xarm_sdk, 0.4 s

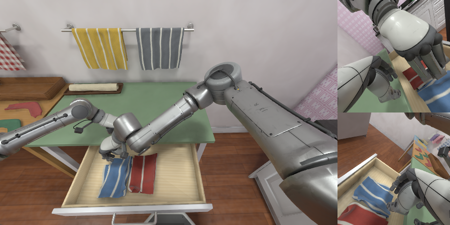R 389 236 872, 0 -7 -100, 1 100 -7, 32, tips 15 26 134, 25 75 136, 6 75 135, -12 75 131. L 497 237 871, 0 -7 -100, 0 100 -7, 32, tips 15 -26 134, 25 -74 135, 6 -74 135, -12 -76 132. Base. Head 0 46. Camera 135 3 1427, 70 0 -72, 0 -100 0
right.set_servo_cartesian([388.6, 235.9, 871.6, -176.0, 0.0, 179.6])
right.set_gripper_position(264)
right.move_thumb(14.6, 26.3, 134.3)
right.move_index(24.8, 74.6, 135.9)
right.move_middle(6.5, 74.8, 135.4)
right.move_ring(-11.6, 75.3, 131.2)
left.set_servo_cartesian([496.7, 236.8, 871.5, -175.7, 0.2, 179.9])
left.set_gripper_position(262)
left.move_thumb(14.6, -26.3, 134.2)
left.move_index(25.2, -74.4, 135.3)
left.move_middle(6.5, -74.4, 134.9)
left.move_ring(-11.6, -75.8, 131.6)
base.move(0.0, 0.0, 0.0)
head.move(0.0, 45.8)

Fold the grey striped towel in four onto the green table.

right.set_servo_cartesian([387.7, 235.7, 872.2, -176.0, 0.0, 179.7])
right.set_gripper_position(261)
right.move_thumb(15.0, 26.1, 134.3)
right.move_index(24.8, 74.7, 135.9)
right.move_middle(6.4, 74.6, 135.4)
right.move_ring(-11.5, 74.8, 131.2)
left.set_servo_cartesian([495.8, 236.7, 872.0, -175.7, 0.2, 179.8])
left.move_thumb(15.0, -26.7, 134.3)
left.move_middle(6.5, -74.0, 134.9)
left.move_ring(-11.6, -75.3, 131.6)
base.move(89.3, 28.6, -0.1)
